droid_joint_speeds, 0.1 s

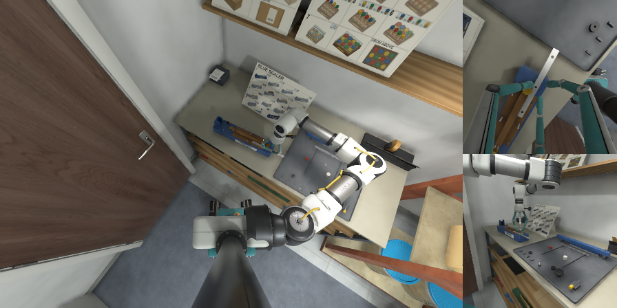R joints 78 62 -88 106 -99 82 76, 460 -259 103, 1 2 -100, -85 52 0, 33, tips 0 -23 199, 20 11 199, -20 12 199. Torso joints 403. Base. Camera 44 -11 1102, 36 0 -93, -3 -100 0

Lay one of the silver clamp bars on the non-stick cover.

[-0.04, 0.00, -0.01, 0.00, -0.04, -0.04, 0.01, 0.81, 0.000, 0.000, 0.000, 0.000, 0.000, 0.000, 0.000, 0.000, 0.000, 0.000, 0.000, 0.000, 0.00]
